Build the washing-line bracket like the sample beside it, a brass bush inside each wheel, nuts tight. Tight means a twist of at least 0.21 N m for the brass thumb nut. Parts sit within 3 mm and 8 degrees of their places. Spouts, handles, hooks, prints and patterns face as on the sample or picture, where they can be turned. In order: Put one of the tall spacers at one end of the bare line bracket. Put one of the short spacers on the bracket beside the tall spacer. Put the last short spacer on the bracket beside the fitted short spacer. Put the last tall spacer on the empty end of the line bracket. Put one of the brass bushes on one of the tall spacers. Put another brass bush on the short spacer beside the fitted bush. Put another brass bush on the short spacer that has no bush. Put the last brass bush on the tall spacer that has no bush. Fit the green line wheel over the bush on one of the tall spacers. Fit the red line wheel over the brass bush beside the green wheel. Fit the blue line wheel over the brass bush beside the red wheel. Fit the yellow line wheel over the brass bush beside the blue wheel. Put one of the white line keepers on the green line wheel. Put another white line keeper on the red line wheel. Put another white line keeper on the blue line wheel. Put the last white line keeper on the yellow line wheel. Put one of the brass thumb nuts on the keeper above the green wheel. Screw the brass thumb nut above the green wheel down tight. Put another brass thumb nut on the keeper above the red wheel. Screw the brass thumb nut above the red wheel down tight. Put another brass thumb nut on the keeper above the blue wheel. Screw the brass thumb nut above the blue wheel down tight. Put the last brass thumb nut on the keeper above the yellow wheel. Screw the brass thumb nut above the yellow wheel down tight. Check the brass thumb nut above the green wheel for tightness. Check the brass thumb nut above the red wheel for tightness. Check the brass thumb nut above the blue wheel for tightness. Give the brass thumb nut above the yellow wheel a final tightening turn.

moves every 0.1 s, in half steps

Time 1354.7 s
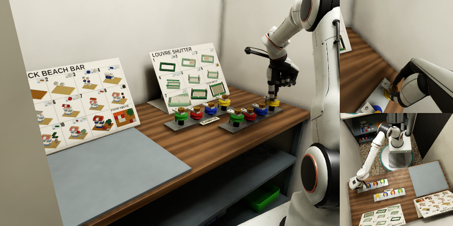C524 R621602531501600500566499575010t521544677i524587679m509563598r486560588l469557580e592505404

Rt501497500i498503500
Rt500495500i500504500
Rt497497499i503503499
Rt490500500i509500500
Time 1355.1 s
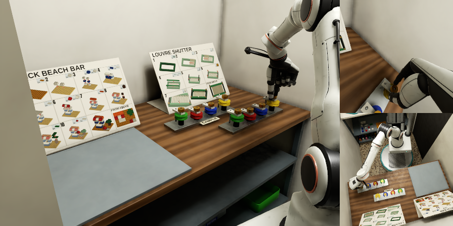C524 R621602531501600500566499575016t522539677i523591679m509563598r486560588l469557580e592505404

Rt484505500i515496500
Rt483509500i515492500
Rt490509499i509491499
Rt500510499i501491499
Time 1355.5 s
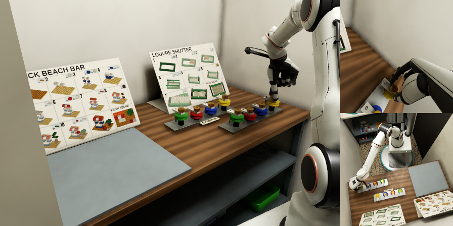C524 R621602531501600500566499575005t502547677i541584678m509563598r486560588l469557580e592505404

Rt507511499i495489498
Rt509511499i493489497
Rt510507500i495493498
Rt511506500i496494498
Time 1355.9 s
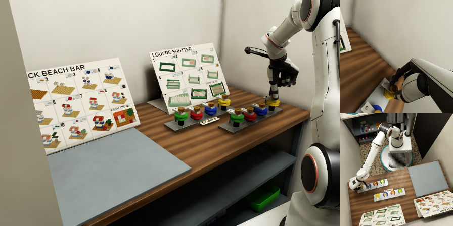C524 R621602531501600500566499575000t504550677i537579678m509563598r486560588l469557580e592505404

Rt512506499i495494497
Rt512507498i493494497
Rt513507498i493494497
Rt513508497i493493497
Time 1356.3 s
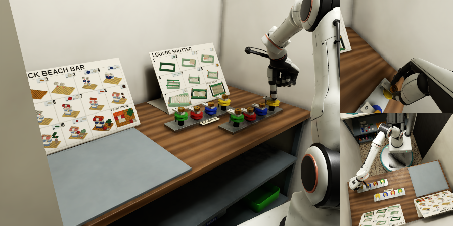C524 R621602531501600500566499575006t512546678i532584679m509563598r486560588l469557580e592505404

Rt512509497i494492497
Rt511511497i495491497
Ri497490497
Rt503498500i497503500
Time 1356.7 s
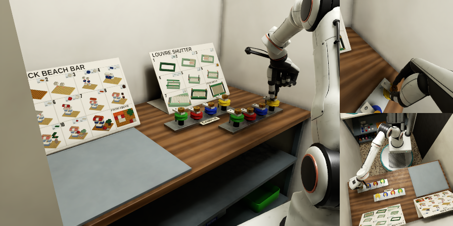C524 R621602531501600500566499575009t520544677i524586679m509563598r486560588l469557580e592505404

Rt501495500i498506500
Rt500495500i501505500
R499498497t494498500i507502500
Rt487503500i513498500
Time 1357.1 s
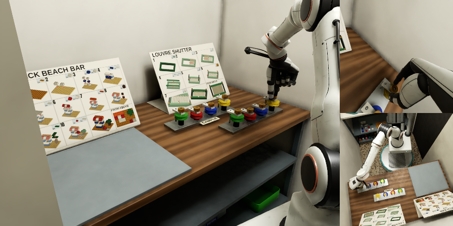C524 R621602531501600500566499575016t520539678i525591679m509563598r486560588l469557580e592505404

Rt483508500i516493500
Rt487510499i512491499
Rt496509499i504491499
Rt504510499i496490498
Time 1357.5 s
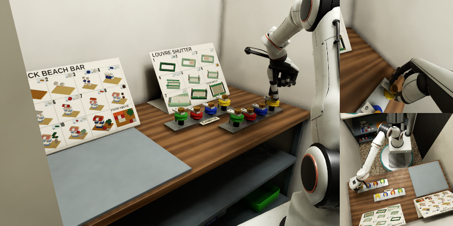C524 R621602531501600500566499575002t503549677i541582678m509563598r486560588l469557580e592505404

Rt508511499i493489497
Rt510507500i495493498
Ri496494498
Rt511506499i496495498
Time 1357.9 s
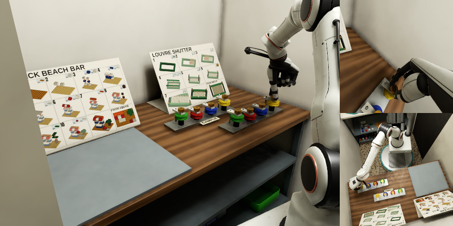C524 R621602531501600500566499575000t506551677i537579678m509563598r486560588l469557580e592505404

Rt511506498i494495497
Rt512506498i493495497
Rt513507498i493494497
Rt513508497i493492497
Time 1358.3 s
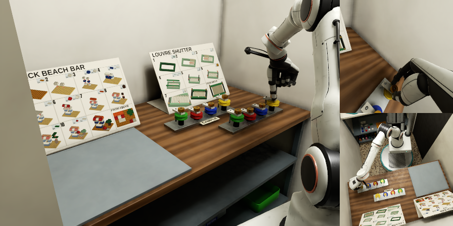C524 R621602531501600500566499575006t512546677i530584679m509563598r486560588l469557580e592505404

Rt512510497i494491497
Rt511511497i496490497
Rt505499500i497501500
Rt502497500i498504500
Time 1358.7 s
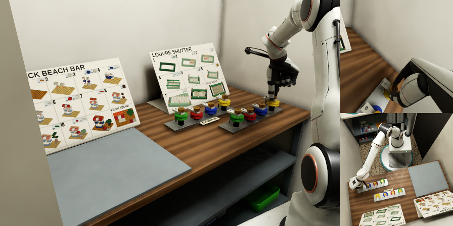C524 R621602531501600501566499575010t521544677i523587679m509563598r486560588l469557580e592505404

Rt501495500i500505500
Rt496497500i504503500
Rt489500500i510500500
Rt483506500i515495500
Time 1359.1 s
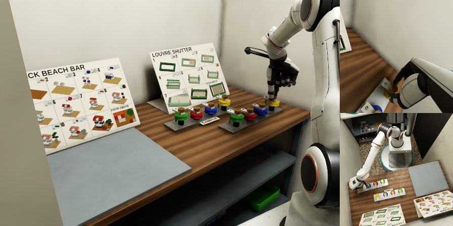C524 R621602531501600500566499575016t517540677i527591679m509563598r486560588l469557580e592505404

Rt484509500i514492500
Rt492509499i508491499
Rt502510499i500490498
Rt508511499i494489497
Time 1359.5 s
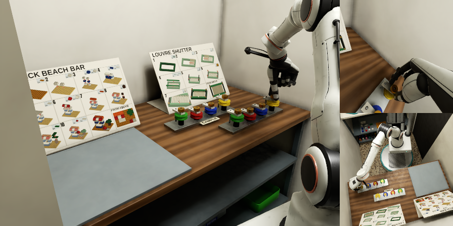C524 R621602531501600500566499575000t503550677i540580678m509563598r486560588l469557580e592505404

Rt509511499i494490497
Rt510506499i496493498
Rt510506499i495494498
Rt511505499i494494498
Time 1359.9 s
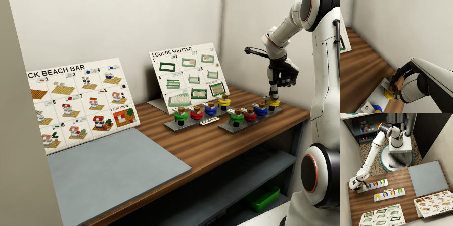C524 R621602531501600500566499575000t506550677i537580678m509563598r486560588l469557580e592505404

Rt512506499i493494497
Rt513507498i493494497
Rt514508497i493493496
Rt513510497i493491497
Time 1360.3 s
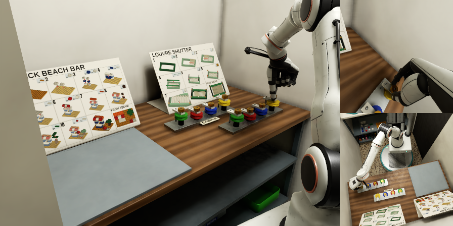C524 R621602531501600501566499575008t513545677i529585679m509563598r486560588l469557580e592505404

Rt512511497i495490497
hold
Rt502498500i499502500
Rt500495500i500505500
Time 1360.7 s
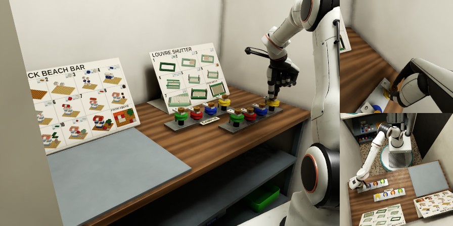C524 R621603531501600500566499575010t523543677i523587679m509563598r486560588l469557580e592505404

R498498499t497496500i501505500
Rt491499500i507502500
Rt485504500i514497500
Rt483508500i516492500
